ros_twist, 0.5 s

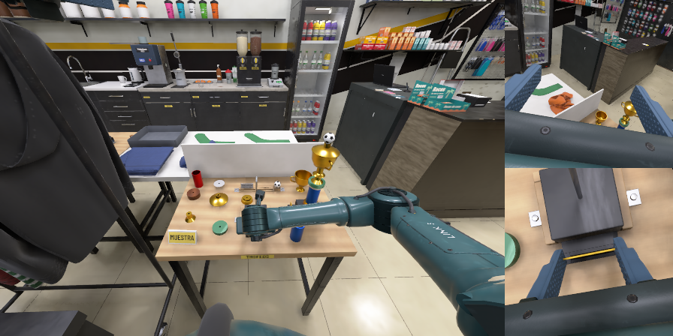R 471 -90 50, 51 -12 -85, -14 -99 6, 59. L 575 163 637, 55 -84 -7, -84 -54 -3, 110. Base. Camera 116 -15 559, 81 -14 -57, -17 -99 0

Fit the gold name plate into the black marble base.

right_twist: {linear: {x: -0.001, y: -0.004, z: -0.015}, angular: {x: 0.09, y: -0.01, z: 0.00}}
right_gripper: {position: 0.048}
left_twist: {linear: {x: 0.000, y: 0.000, z: 0.000}, angular: {x: 0.00, y: 0.00, z: 0.00}}
left_gripper: {position: 0.110}
cmd_vel: {linear: {x: 0.000, y: 0.000}, angular: {z: 0.000}}
